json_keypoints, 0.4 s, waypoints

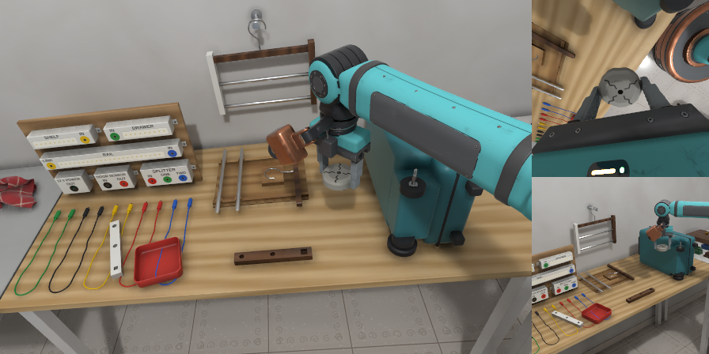R 663 85 1047, 0 0 -100, -93 -36 0, 69. Camera 160 393 1570, 72 -22 -66, -39 -91 -12
{"arm": {"points": [663.0, 85.2, 1166.8, 704.0, 101.0, 1046.6, 621.1, 68.6, 1047.0]}}

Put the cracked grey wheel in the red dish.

{"arm": {"points": [720.2, 218.5, 1109.7, 756.9, 233.5, 989.8, 683.2, 204.7, 989.7]}}
